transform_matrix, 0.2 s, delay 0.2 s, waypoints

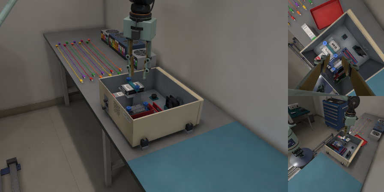R 777 466 1024, 0 0 -100, 67 -74 0, 53. Base. Camera 283 -414 1512, 44 73 -52, 87 -49 5
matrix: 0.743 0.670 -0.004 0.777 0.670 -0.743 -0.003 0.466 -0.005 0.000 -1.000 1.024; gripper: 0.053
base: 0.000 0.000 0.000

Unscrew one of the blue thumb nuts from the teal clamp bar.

matrix: 0.745 0.667 -0.003 0.774 0.667 -0.745 -0.003 0.467 -0.004 0.001 -1.000 0.983; gripper: 0.030
